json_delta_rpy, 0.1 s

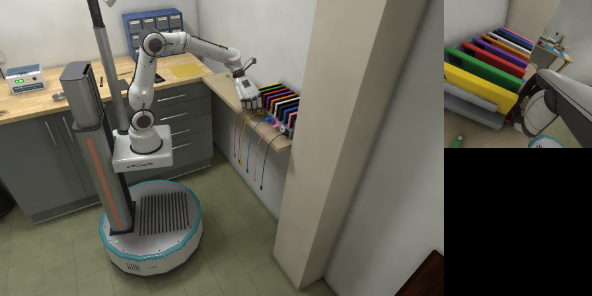R 643 32 926, 20 8 -98, 24 -97 -3, 1, tips 24 50 155, 26 81 158, 9 64 89, -14 61 79, -31 59 72. Base. Camera 241 -1273 1728, 13 78 -61, 98 -18 -1

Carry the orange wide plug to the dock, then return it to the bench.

{"arm": {"position": {"x": 0.5, "y": 0.1, "z": -0.1}, "grip": 0.00}}
